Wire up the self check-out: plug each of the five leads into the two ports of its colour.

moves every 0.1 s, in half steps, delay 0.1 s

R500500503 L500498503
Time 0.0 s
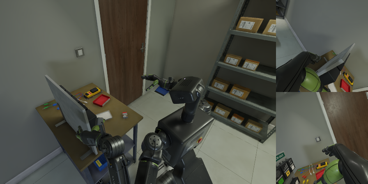C537 R515632454407536488473461588096t515488623i521606624m504606625r487607622l472604602e610666487 L446632356484535592594478525096t515512623i521394624m504394625r487393622l472396602e501663269

R500494503 L500494503
R502482501e500482500 L500480503e500482500
R503466503e501466498 L502464501e503466500
R502452504e500454500 L503450503e500454500
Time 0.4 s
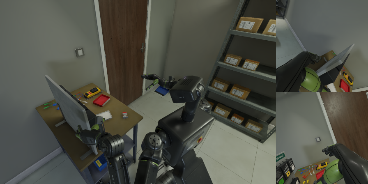C537 R515631454407536488473461588096t515488623i521606624m504606625r487607622l472604602e610664487 L446630356484535592594478525096t515512623i521394624m504394625r487393622l472396602e500662269

R502446504e496448502 L502446504e494450501
R500452503e496454502 L500452503e494456501
R502464501e500466500 L502464501e499466502
R502462501e501464498 L503460503e500464500
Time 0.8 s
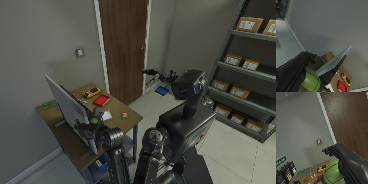C537 R515620454407536488473461588096t515488623i521606624m504606625r487607622l472604602e609654487 L446619356484535592594478525096t515512623i521394624m504394625r487393622l472396602e500652269

R502456501e500456500 L502456504e500456500
R500460503e500460500 L500458503e501458498
R502470504e503468500 L502468501e506466499
R503482503e506480499 L502480501e508478499
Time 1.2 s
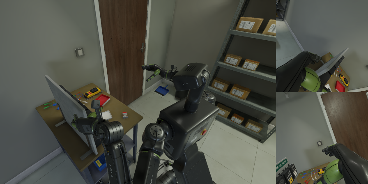C537 R515612454407536488473461588096t515488623i521606624m504606625r487607622l472604602e609645487 L446611356484535592594478525096t515512623i521394624m504394625r487393622l472396602e500643269

hold
hold
hold
hold
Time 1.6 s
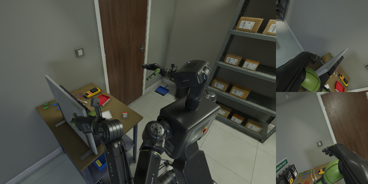C537 R515610454407536488473461588096t515488623i521606624m504606625r487607622l472604602e610643487 L446609356484535592594478525096t515512623i521394624m504394625r487393622l472396602e501640269

hold
B500497503
B501490511
B503480522
B505470533
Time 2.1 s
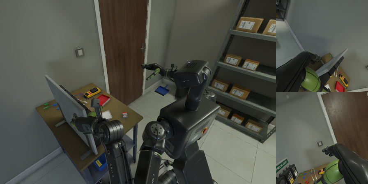C537 R515610453408536487472461588096t515488623i521606624m504606625r487607622l472604602e610643488 L446610355483535592594478526096t515512623i521394624m504394625r487393622l472396602e503640269

B506461543
L506496508 B507453551
B509447558
B511442565
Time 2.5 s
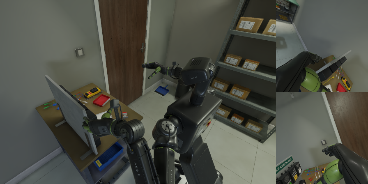C537 R517610458410536476462461584096t515488623i521606624m504606625r487607622l472604602e608643503 L461609352472535589590478537096t515512623i521394624m504394625r487393622l472396602e526640272

B512438570
B512435572
B512433574
B512434574
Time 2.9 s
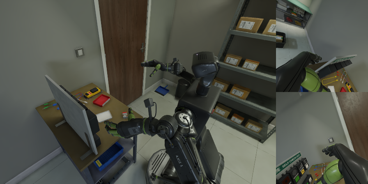C537 R518610464417536458446461574096t515488623i521606624m504606625r487607622l472604602e597643527 L484609349454535582581478555096t515512623i521394624m504394625r487393622l472396602e565640285

B512436572
B512438569
B511441565
B509447558
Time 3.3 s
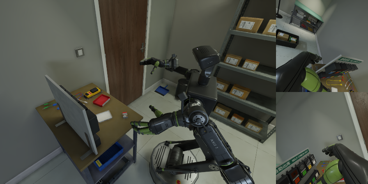C537 R518610472427536441431461561096t515488623i521606624m504606625r487607622l472604602e581643550 L510609352438535570567478571096t515512623i521394624m504394625r487393622l472396602e602640307

B507454551
B506462543
B505471533
B503480522
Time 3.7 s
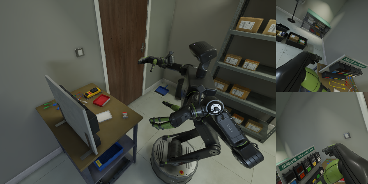C537 R516610478438535430422461549096t515488623i521606624m504606625r487607622l472604602e566643564 L527609359428535559555478581096t515512623i521394624m504394625r487393622l472396602e625640327

B501489512
B501495505
B504494506
B509488512
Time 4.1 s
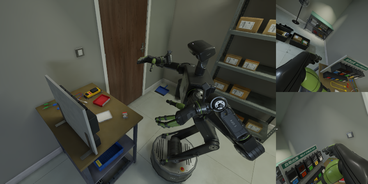C537 R515610479441536428420461546096t515488623i521606624m504606625r487607622l472604602e561643567 L531609360425535556551478583096t515512623i521394624m504394625r487393622l472396602e631641334

B514481519
B518474526
B522467532
B527461538
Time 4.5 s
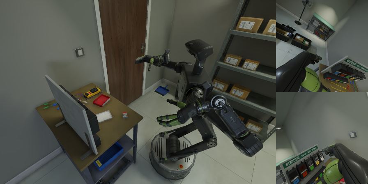C537 R511610481445536425418461542096t515488623i521606624m504606625r487607622l472604602e553643573 L533609363422535552547478585096t515512623i521394624m504394625r487393622l472396602e634640343

B531457543
B534454547
B537450551
B539447553
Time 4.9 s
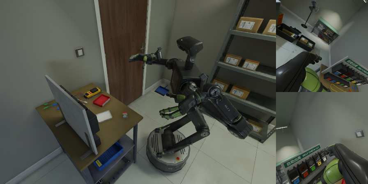C537 R499610488454536418414461531096t515488623i521606624m504606625r487607622l472604602e529643584 L536609374416535542536478591096t515512623i521394624m504394625r487393622l472396602e638640366

B542444557
B542443558
B543442559
B543443558
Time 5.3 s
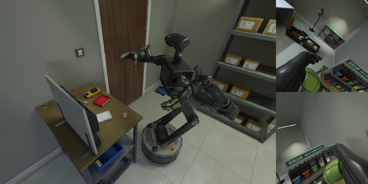C537 R482610495469536412410461516096t515488623i521606624m504606625r487607622l472604602e495643594 L537609389410535527521478595096t515512623i521394624m504394625r487393622l472396602e639640398

B543443558
B541445556
B539447554
B536450550
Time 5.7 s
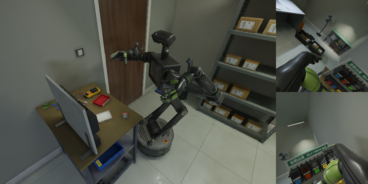C537 R463610499484536408408461500096t515488623i521606624m504606625r487607622l472604602e459643599 L535609403407535512504478597096t515512623i521394624m504394625r487393622l472396602e635640430

B534453547
B530458542
B526464537
B523469532
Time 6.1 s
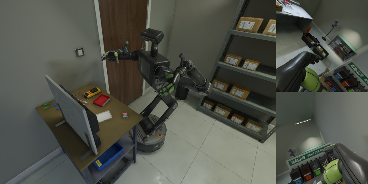C537 R446610500498536407409461488096t515488623i521606624m504606625r487607622l472604602e429643598 L532609416406535498490478597096t515512623i521394624m504394625r487393622l472396602e628640455

B518475525
B513481519
B508487512
B504494506
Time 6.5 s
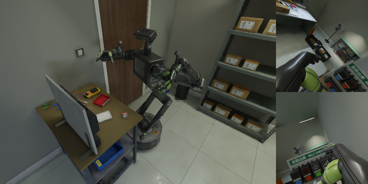C537 R437610498505536407410461480096t515488623i521606624m504606625r487607622l472604602e413643595 L529609421407535491482478596096t515512623i521394624m504394625r487393622l472396602e622640469

hold
hold
hold
hold
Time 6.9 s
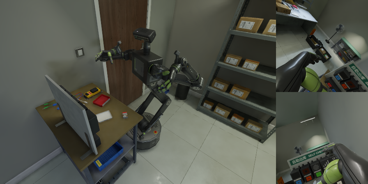C537 R437610498506536407410461479096t515488623i521606624m504606625r487607622l472604602e411643595 L530609422407535490481478596096t515512623i521394624m504394625r487393622l472396602e621640471

hold
hold
R499500502
R504502498499496494500
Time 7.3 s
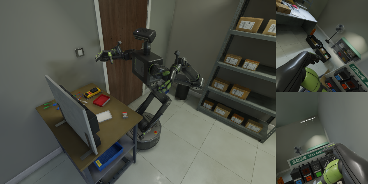C537 R437610498506536407410461479096t515488623i521606624m504606625r487607622l472604602e411643595 L530609422407535490481478596096t515512623i521394624m504394625r487393622l472396602e621640471

R508508496497492487500
R515512494498488480500e502506504
R521516494499484473500e502504507
R525516492496480463500e502510510
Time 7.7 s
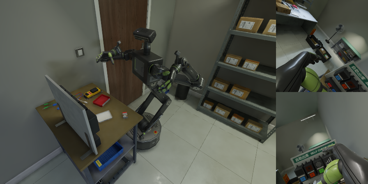C537 R440612497514534407409468475096t515488623i521606624m504606625r487607622l472604602e411644595 L530609422407535490481478596096t515512623i521394624m504394625r487393622l472396602e621640471

R532518492495476455500e503516515
R538518495496474445500e504518514
R542516496495472437500e506520515
R544512500497470428500e506524518
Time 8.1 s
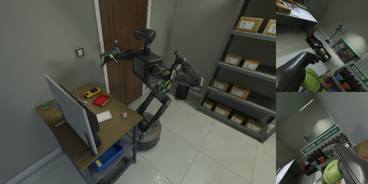C537 R448615495539523411408498460096t515488623i521606624m504606625r487607622l472604602e412647597 L530609422407535490481478596096t515512623i521394624m504394625r487393622l472396602e621640471

R545506505497470418500e508524519
R545496511498470408500e509526520
R541486516498468401500e511526522
R530474520500468392500e512526523
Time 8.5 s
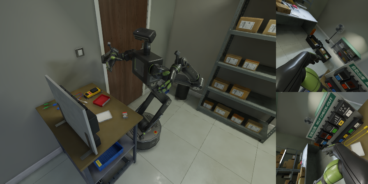C537 R459615496562490422433546442096t515488623i521606624m504606625r487607622l472604602e413652601 L530609422407535490481478596096t515512623i521394624m504394625r487393622l472396602e621640471

R516466521502470383500e513528526
R501458524504472374500e515526525
R481454526505470370500e517528527
R461454525506470366500e517528527
